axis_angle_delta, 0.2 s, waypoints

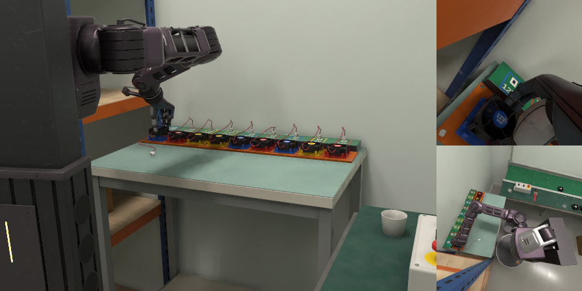R 572 -56 46, 0 0 -100, 98 -22 -1, 45, tips 13 9 104, 20 67 105, 5 66 105, -9 35 47, -18 35 43. Base. Camera -884 -584 379, 94 22 -25, 22 -98 -3

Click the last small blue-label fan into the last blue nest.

position: 0.1 -0.2 -0.7; rotation: 0.02 -0.83 0.56 0.1; gripper: 2.9; thumb: 0.4 4.7 -1.9; index: -0.2 -2.5 -0.7; middle: -0.1 -2.4 -0.9; ring: 0.1 -0.1 0.1; little: 0.0 0.0 0.0
base: 0.0 0.0 0.0
